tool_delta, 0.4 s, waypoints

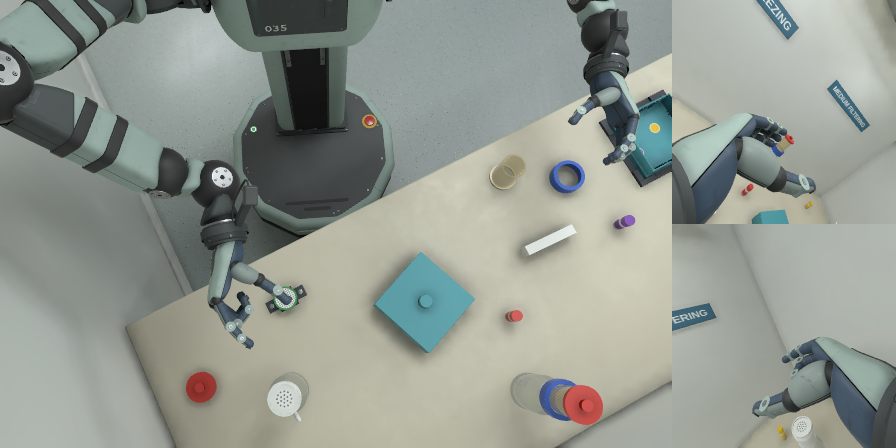R -91 750 30, 74 20 -64, -61 -20 -77, 43, tips 13 1 106, 13 77 106, 5 37 62, -8 34 55. L 398 781 304, -68 -12 -72, -72 -3 69, 67, tips 13 0 105, 18 -80 105, 3 -80 105, -10 -80 102. Base. Camera 1906, 1 98 21, 100 -1 0

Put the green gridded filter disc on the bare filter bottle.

R436468530500483505501t500500499i500500500m500499500r500500501 L403505536491499490496t500500500i500501500m500501500r500501500 B500500500
